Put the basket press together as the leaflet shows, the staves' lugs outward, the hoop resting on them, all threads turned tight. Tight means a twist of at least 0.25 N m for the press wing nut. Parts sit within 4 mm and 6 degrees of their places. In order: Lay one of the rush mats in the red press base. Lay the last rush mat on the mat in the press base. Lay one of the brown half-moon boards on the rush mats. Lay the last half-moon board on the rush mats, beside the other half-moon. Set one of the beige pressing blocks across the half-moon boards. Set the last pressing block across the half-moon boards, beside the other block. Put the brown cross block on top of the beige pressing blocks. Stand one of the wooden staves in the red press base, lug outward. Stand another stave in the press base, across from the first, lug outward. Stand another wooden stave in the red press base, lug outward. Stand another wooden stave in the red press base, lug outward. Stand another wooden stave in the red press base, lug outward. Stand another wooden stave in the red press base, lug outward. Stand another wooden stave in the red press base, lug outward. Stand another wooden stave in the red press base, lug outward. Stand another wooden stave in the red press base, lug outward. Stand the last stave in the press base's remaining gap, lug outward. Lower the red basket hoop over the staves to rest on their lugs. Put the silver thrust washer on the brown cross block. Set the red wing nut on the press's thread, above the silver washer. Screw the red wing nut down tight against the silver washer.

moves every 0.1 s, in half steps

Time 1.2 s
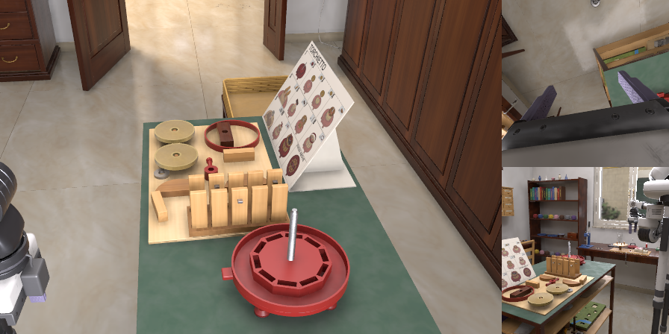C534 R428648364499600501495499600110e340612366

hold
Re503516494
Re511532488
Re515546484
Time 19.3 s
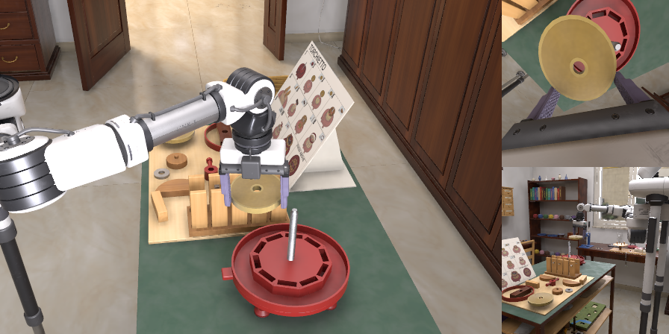C534 R504656446506600499599494488095e426607397

R462500503e473496486
R480500501
hold
R499500501
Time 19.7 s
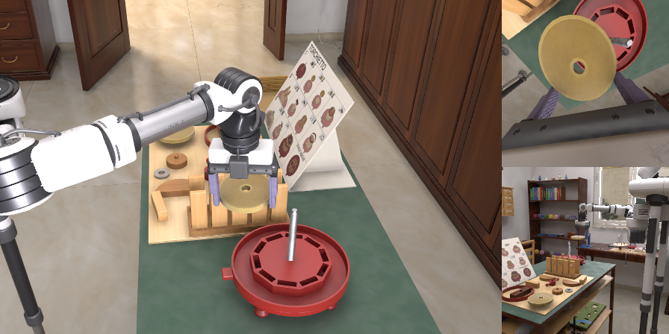C534 R501656446505600499599495488095e423606395

hold
R503500500
R515504498501500501500
R530508497500500503500
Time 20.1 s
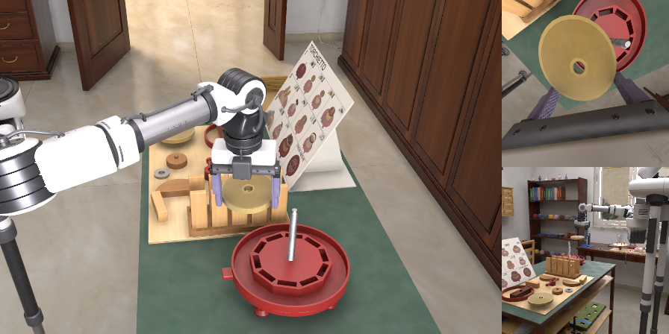C534 R502657446504600500599496488095e424607395

R547510497499500504500
R558512496499500504500
R566514496500500506500e554510536
R568516494500500506500
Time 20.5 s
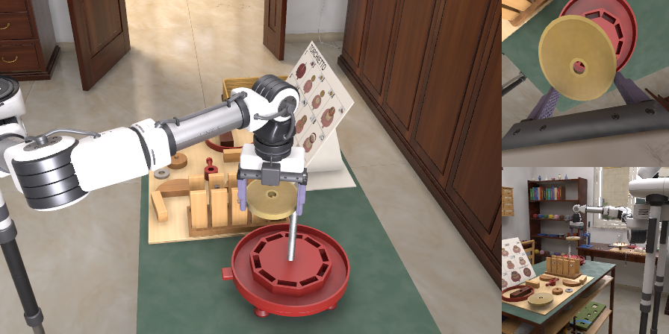C534 R515659445500600500599500488095e433609401

R562514495499500504500
R554514495499500504500
R537514498
R520520499
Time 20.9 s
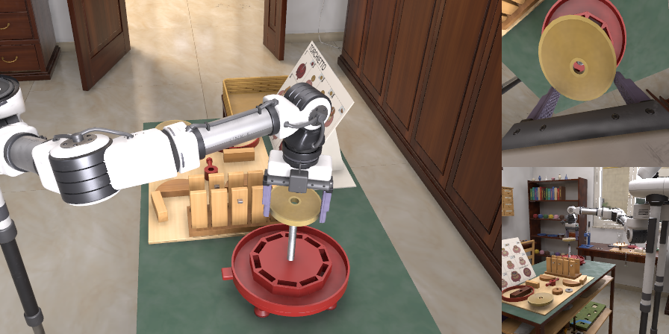C534 R524663445497600500599503488095e443612408

R507520498
R501518499
R500518500
R500520500
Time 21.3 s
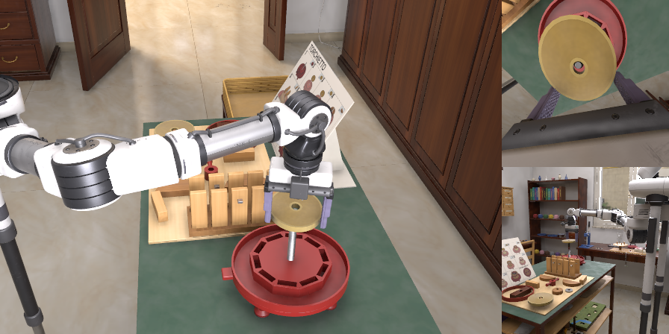C534 R525666445497600500599503488094e443615408

R501528499e501506499
R501536499e500506497
R501544499
R503556500
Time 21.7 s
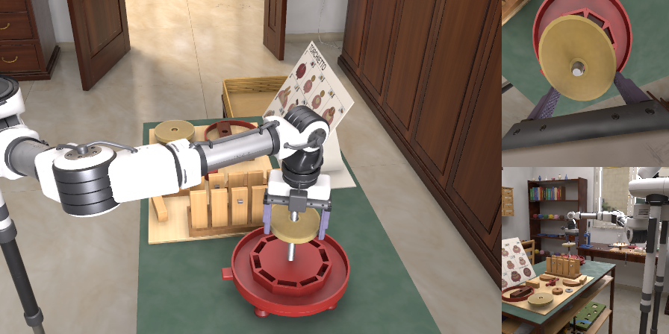C534 R524675445497600500599503488094e443617407

R503562500
R503562500500500500500
R501562499
R501562499e504524498
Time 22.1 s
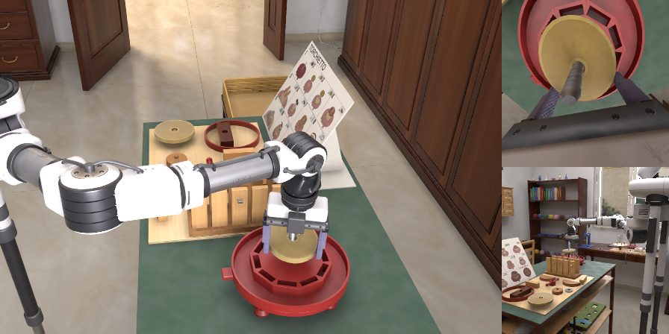C534 R525686445497600499599503489094e444624406

R501558499
R501550499
R501540499
R501526499
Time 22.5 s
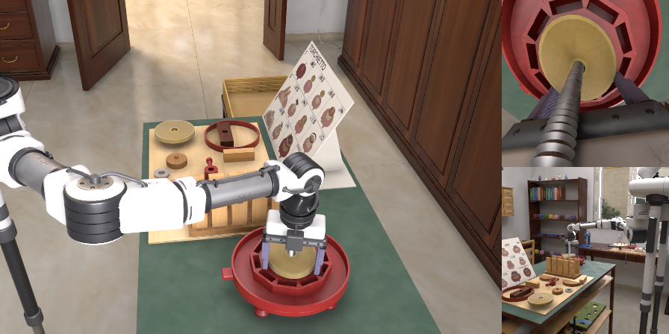C534 R525697444497600500599503489094e445629406

R501512499
hold
R501506499
hold
R500500500500500500500
hold
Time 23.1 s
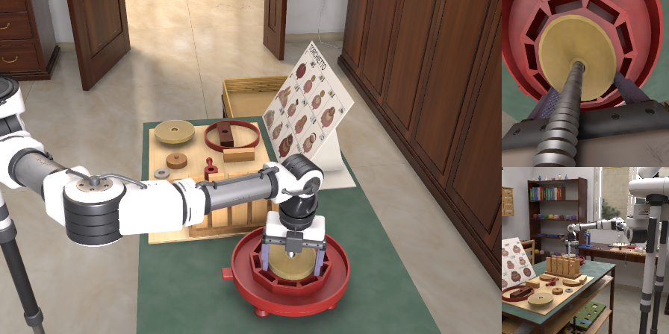C534 R525698444497600500599503489094e444629406

hold
hold
R500502500500500500516
hold
hold
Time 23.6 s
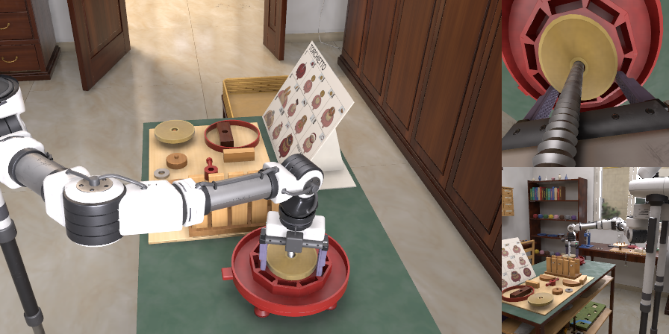C534 R525698444497600500599503489109e444629406

hold
R501500499
R500498489
R498490479
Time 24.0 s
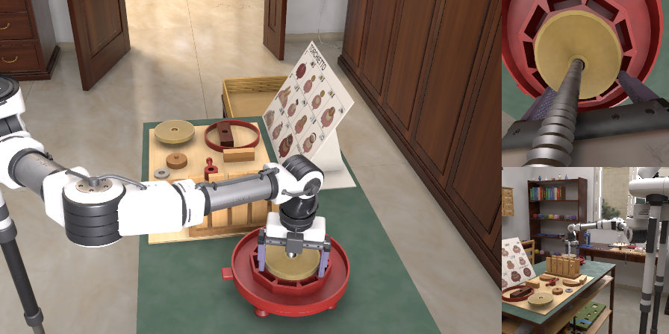C534 R525697443497600500599503489110e444629405

R498464479
R498436487
R496414504500498500500e493454502
R490406523500494500500e495446506
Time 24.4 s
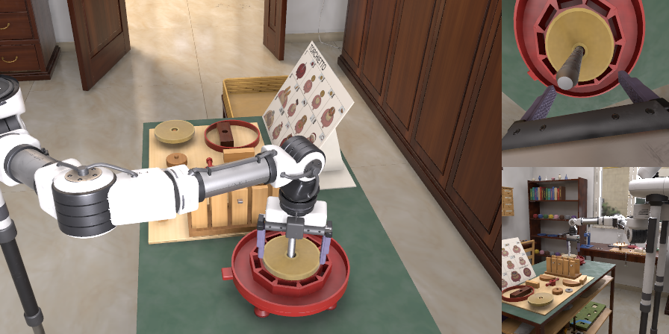C534 R524683442498600500599502490110e442624404

R475428556500488500500e500460508
R463462585500482500500e505478510
R456492604500476500500e509486514
R456502607500476500500e515490519
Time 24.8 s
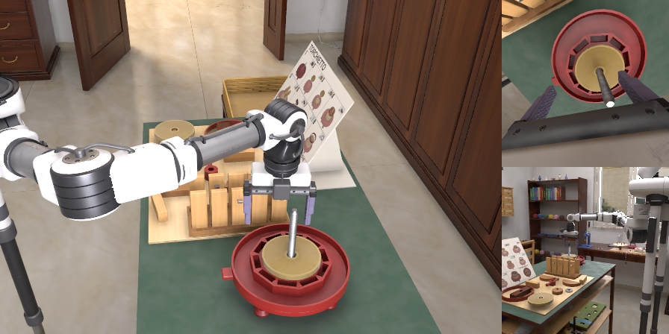C534 R516676460498600499600502504110e443618406

R454506607501476501500e521500522
R454508607501476501500e525498529
R454508607501476501500
R455508608500476500500
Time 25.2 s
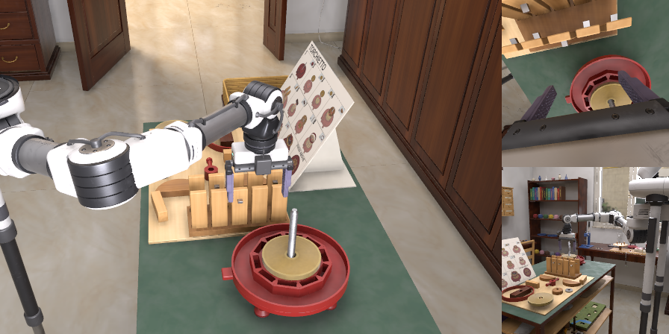C534 R506677482498600499598502521110e448617412

R455506608500476500500
R455508605501476501500e535500548
R455508605503476500500e535498554
R455508605501476499500e535500559
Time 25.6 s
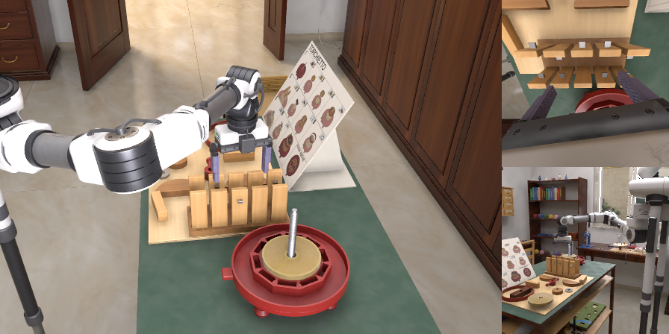C534 R497679504499600499593502538110e455617422

R454508607500476500500e537504566
R454506607501476501500e536504571
R455506605501476501500e533502576
R456508607501476499500e530504579
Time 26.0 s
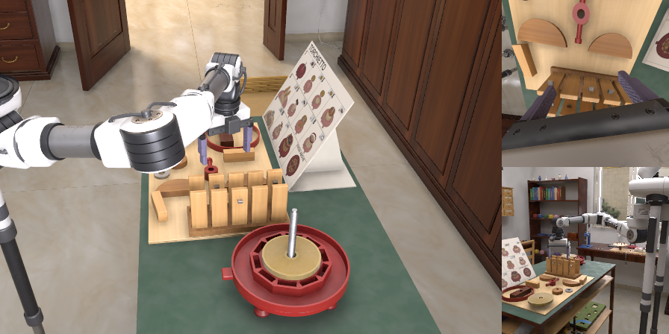C534 R488680524498600499586502552110e462618437

R456508607501476499500e528508585
R455506605501476499500e524508590
R455506605500476500500e518506593
R455506605501476501500e514508597
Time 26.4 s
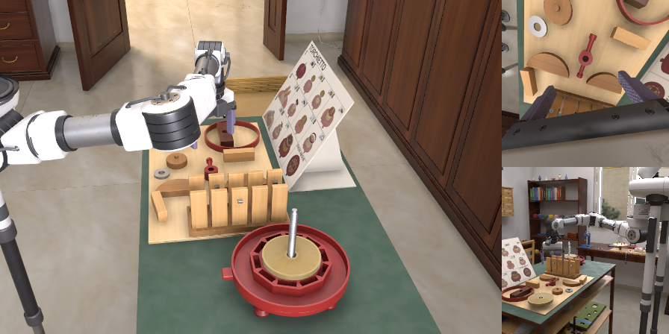C534 R478682549499600499574502567110e467619456

R454508607503476500500e508508597
R456508607501476499500e503510600
R456506607501476499500e496508602
R456506607501476499500e490512602
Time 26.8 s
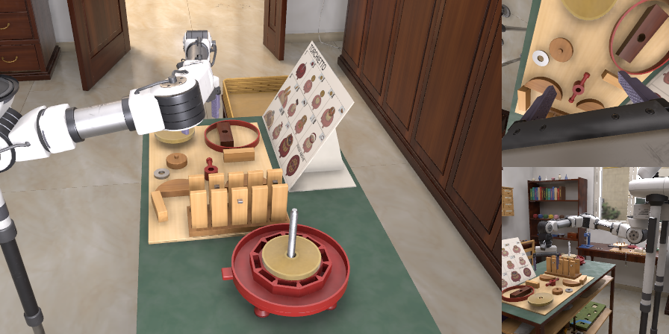C534 R468684571499600499561501579110e468621478

R455512605501476499500e484516603
R456522604501476499500e479518600
R463546588503480500500e478528589
R472570569501484501500e480538569
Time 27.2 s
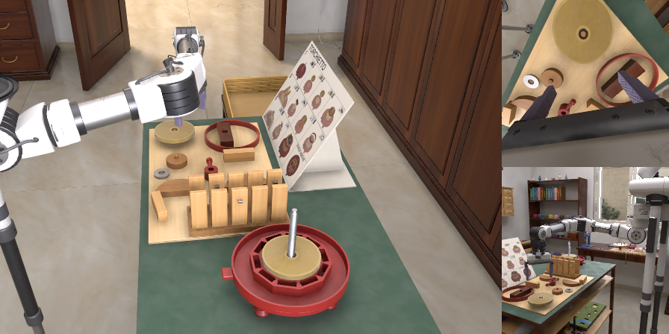C534 R459691591499600499548501588110e464625498

R483574542e488542543
R492562517501496499500
R499538501
hold
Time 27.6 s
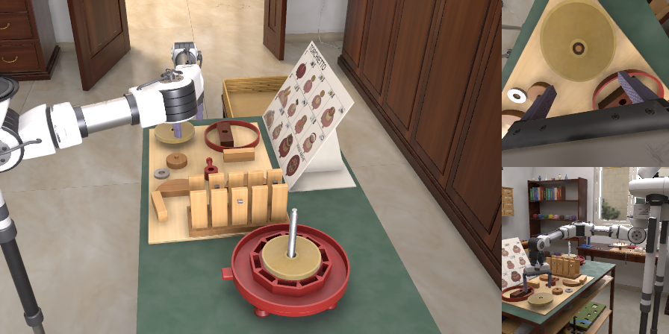C534 R458702595500600500545500589110e462632504

R500502500
R500500500
R500502500
R496516502
R489532506
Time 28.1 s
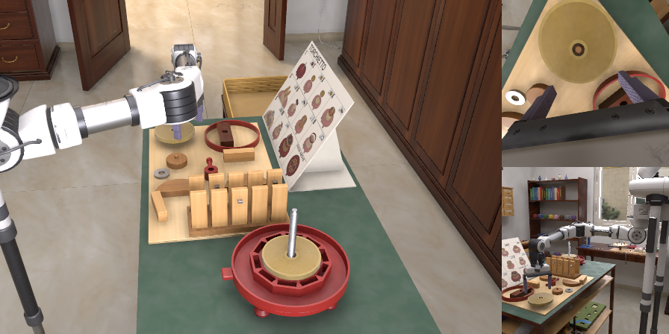C534 R457703595500600500545500589110e462633504

R488538508
R489534506
R487522505
R486508506
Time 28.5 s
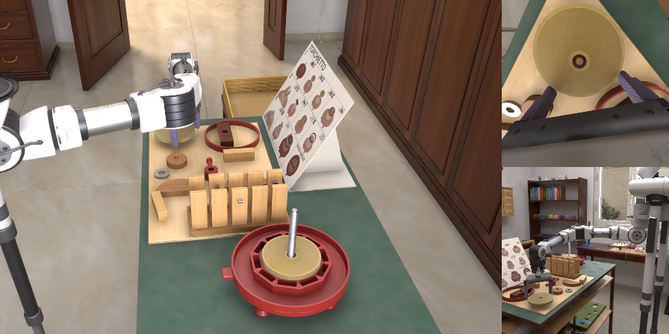C534 R454710596500600500545500589110e462637506

R489500506
hold
hold
R500500500500500500475
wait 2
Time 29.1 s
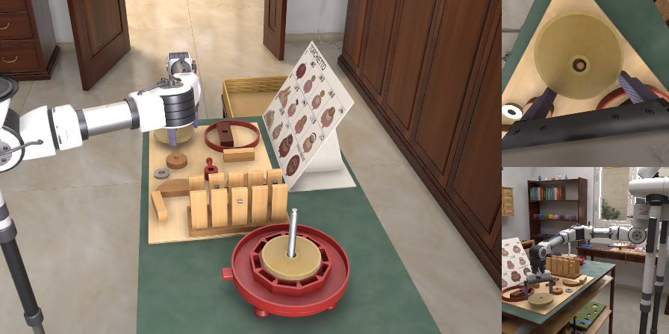C534 R453710597500600500545500589110e461637507

hold
hold
hold
hold
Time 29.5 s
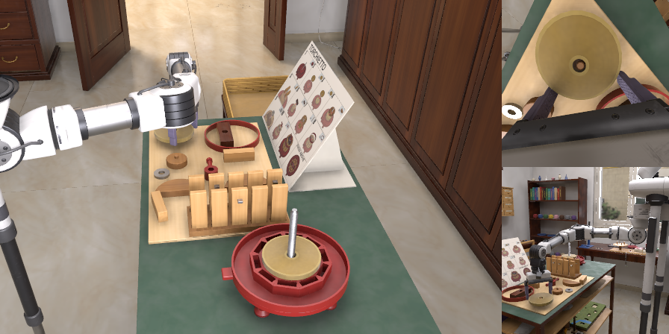C534 R453710597500600500545500589104e461637507

hold
hold
hold
hold
R504490498e501488499
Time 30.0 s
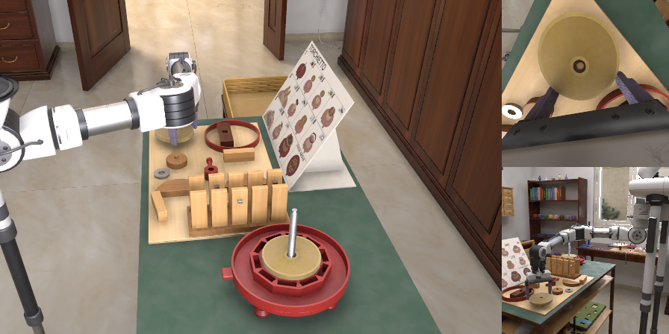C534 R453710597500600500545500589100e461637507

R506478497e501480496
R505460494
R504448490500502500500
R511444464500508500500
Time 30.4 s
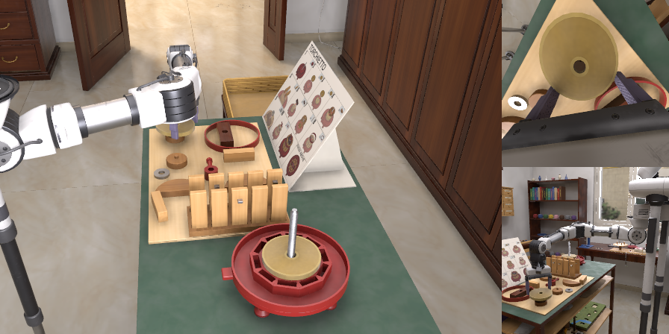C534 R455702595500600500545500589098e462632505

R518452433499516501500e524470432
R527462408499522501500e527466411
R530466400499524501500e524470403
R531470395499524501500e520476396
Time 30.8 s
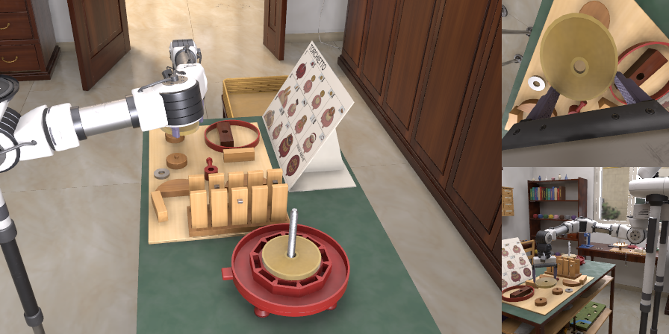C534 R460693579500600500557500582097e467626488

R530472394499524501500e514480393
R530472394500524500500e505474394
R530470394500524500500e498476392
R531472395499524501500e493482396
